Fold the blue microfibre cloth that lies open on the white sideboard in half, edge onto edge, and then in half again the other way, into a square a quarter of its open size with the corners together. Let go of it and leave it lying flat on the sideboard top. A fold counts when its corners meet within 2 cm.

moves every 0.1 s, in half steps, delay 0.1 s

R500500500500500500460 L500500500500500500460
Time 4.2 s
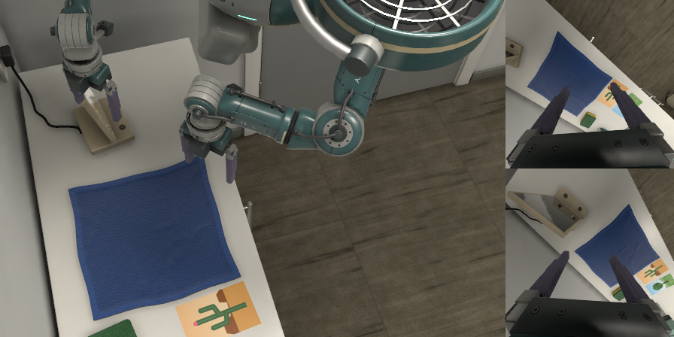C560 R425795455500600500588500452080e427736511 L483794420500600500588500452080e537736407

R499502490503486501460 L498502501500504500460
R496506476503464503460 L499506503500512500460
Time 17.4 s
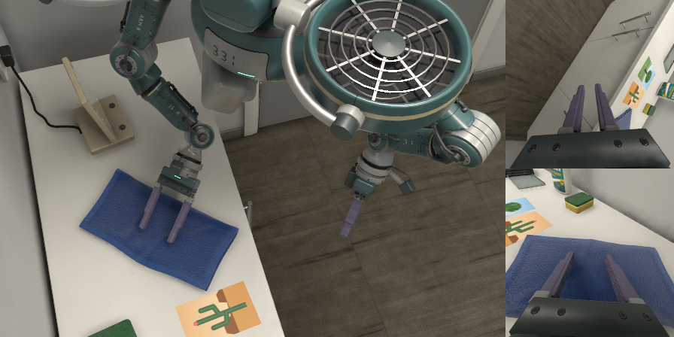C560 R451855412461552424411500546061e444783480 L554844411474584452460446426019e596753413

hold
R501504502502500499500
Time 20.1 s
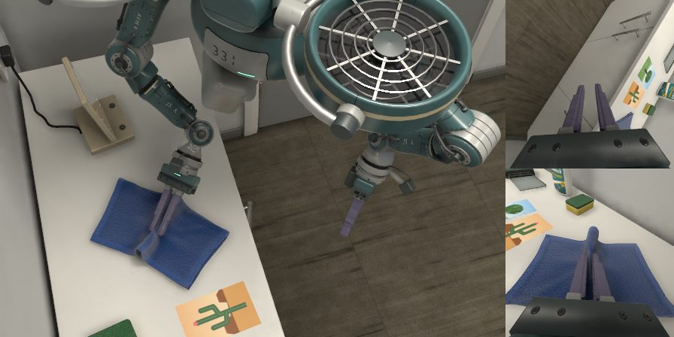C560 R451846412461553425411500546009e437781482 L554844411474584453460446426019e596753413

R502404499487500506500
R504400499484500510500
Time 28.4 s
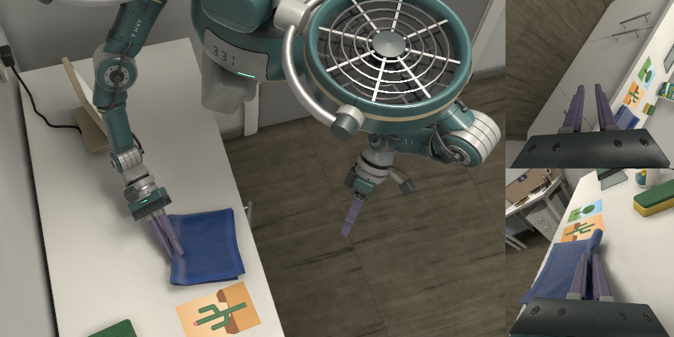C560 R462852398548547425415546474009e437774466 L554844411474584452460446426019e596753413

hold
hold
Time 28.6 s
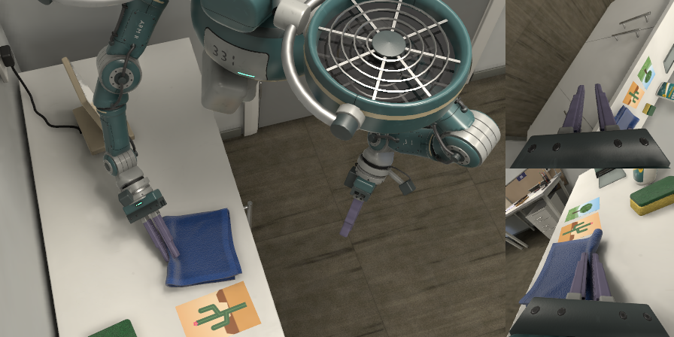C560 R462853398548547426415546475009e437774466 L554844411474584453460446426019e596753413

R500500500499500498520
hold
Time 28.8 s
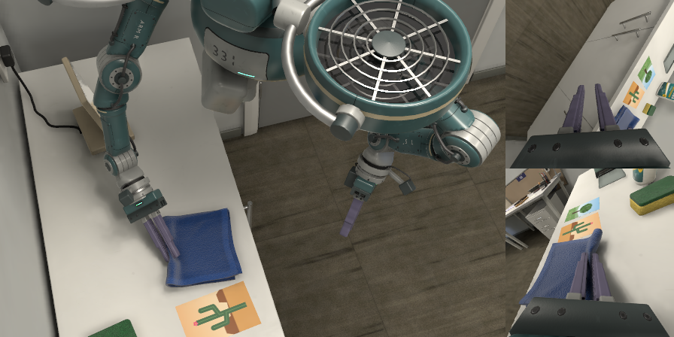C560 R462853398548547425415546475009e437774466 L554844411474584452460446426019e596753413

hold
hold
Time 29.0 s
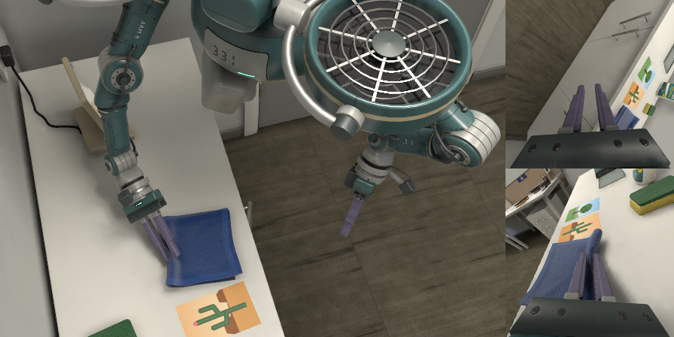C560 R461853398548546425415547475021e438775466 L554844411474584452460446426019e596753413

hold
hold
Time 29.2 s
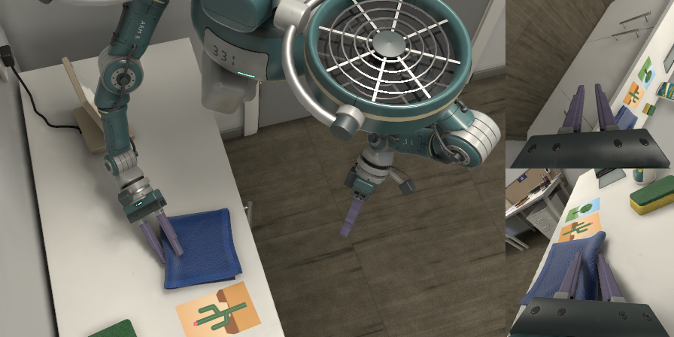C560 R462853398548546425415547475029e438775466 L554844411474584452460446426019e596753413

R498498501
R495488510
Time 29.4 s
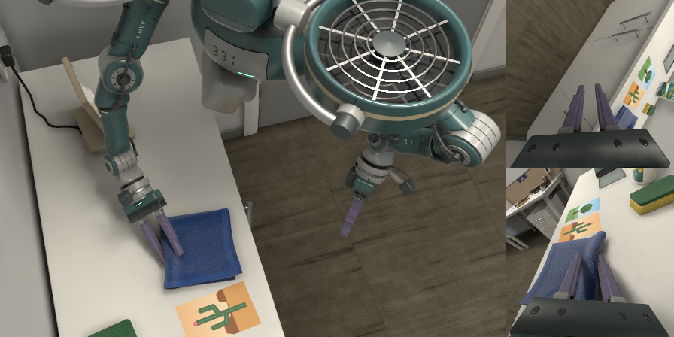C560 R461853398548546425415547475029e438775466 L554844411474584452460446426019e596753413

R487476517503502501500e440472522
R479458518501514502500e424466543
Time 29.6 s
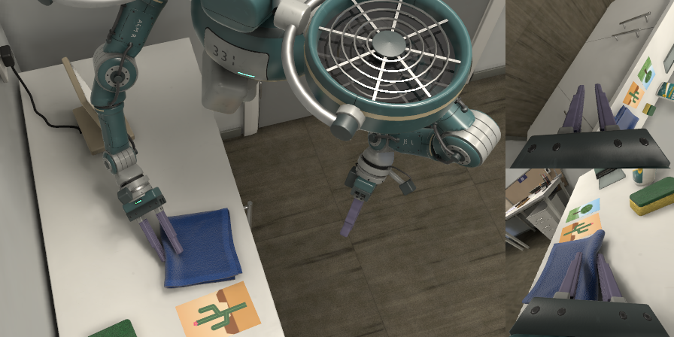C560 R461851400548547425415547475029e436774466 L554844411474584452460446426019e596753413

R477444512498524501500e431466557
R484438508499528498500e446474565
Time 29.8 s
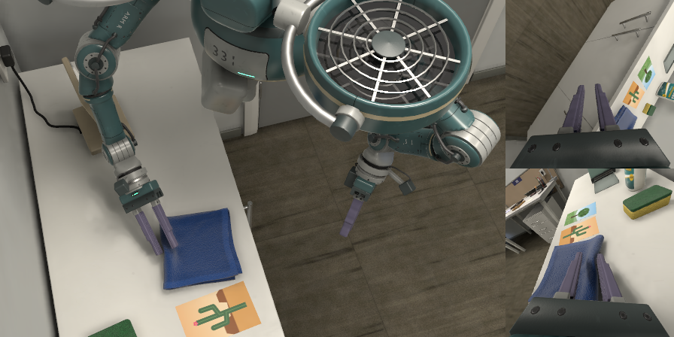C560 R457845401540547421413546484029e424768474 L554844411474584453460446426019e596753413

R490436501499526498500
R495432497497526499500
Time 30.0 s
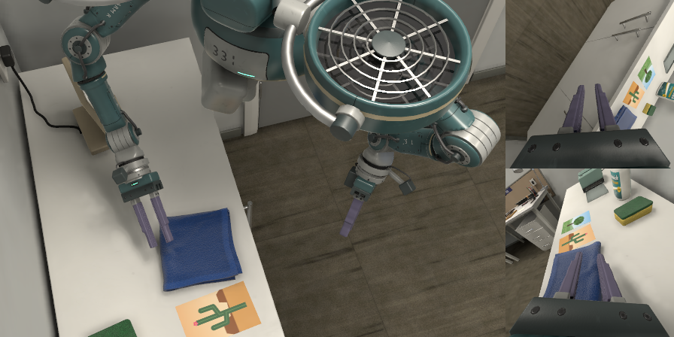C560 R456840402534547418412547491029e421767477 L554844411474584453460446426019e596753413

R500430494497528499500
R504434494500530500500
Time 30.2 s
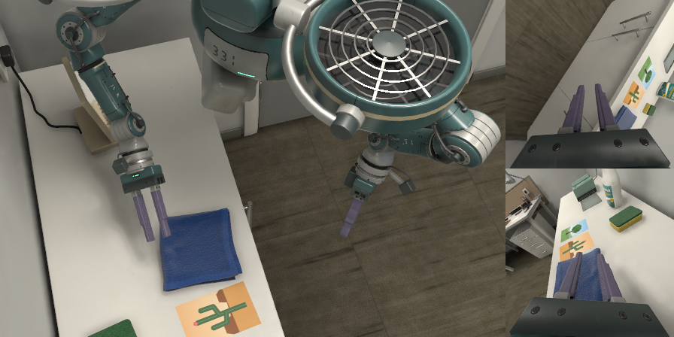C560 R456831401523546414412547501029e418765485 L554844411474584453460446426019e596753413

R506452498501524502500
hold
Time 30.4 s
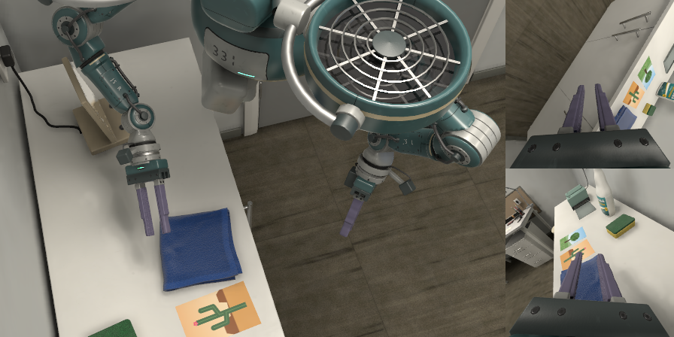C560 R456825401515547413412547510029e416764485 L554844411474584452460446426019e596753413

R500498500500502500500
hold
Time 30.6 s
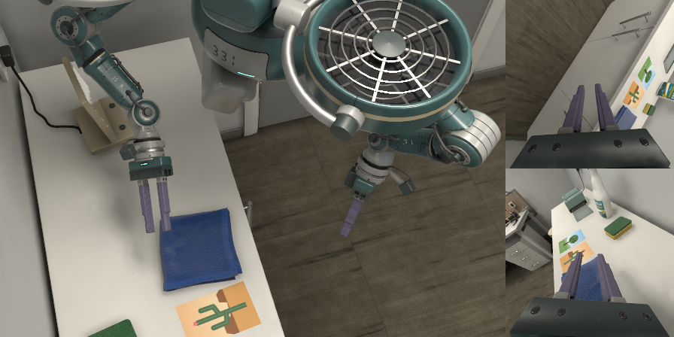C560 R456825401514547413412547511029e416764485 L554844411474584452460446426019e596753413

hold
hold
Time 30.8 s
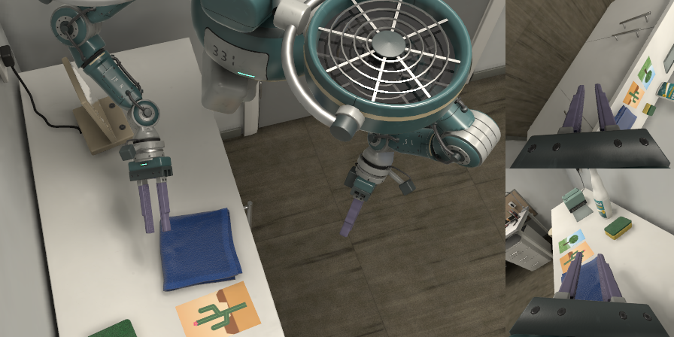C560 R456825401514547413412547511029e416764485 L554844411474584452460446426019e596753413

hold
hold
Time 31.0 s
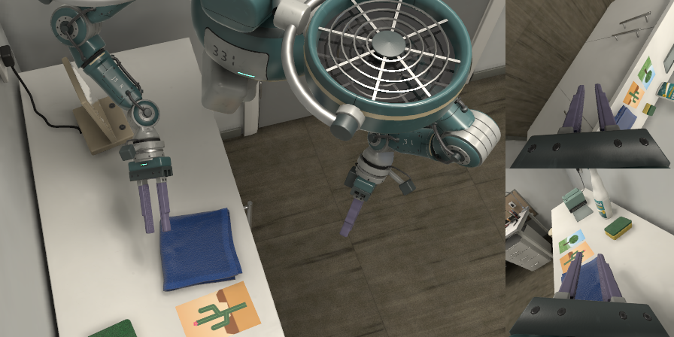C560 R456825401514547413412547511029e416764485 L554844411474584452460446426019e596753413

hold
hold
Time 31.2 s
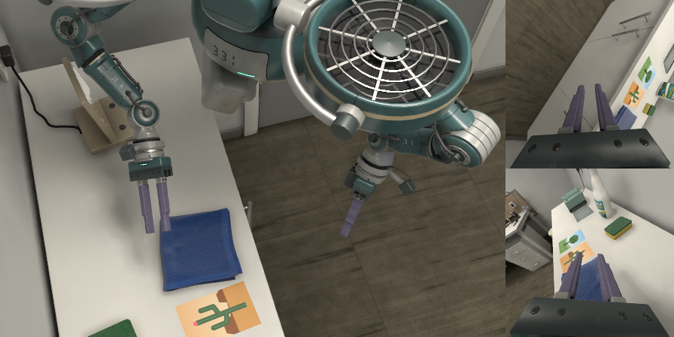C560 R456825401514547413412547511029e416764485 L554844411474584452460446426019e596753413

hold
hold
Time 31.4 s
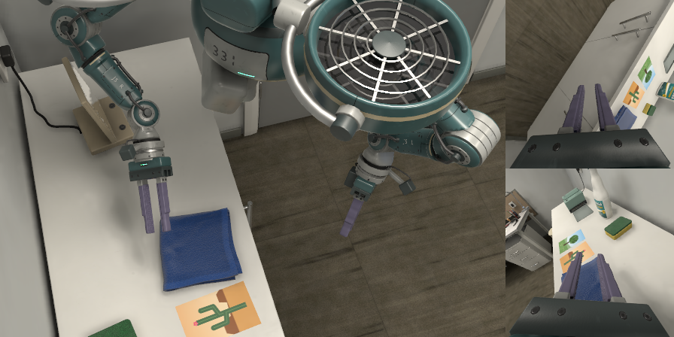C560 R456825401514547413412547511029e416764485 L554844411474584452460446426019e596753413

done
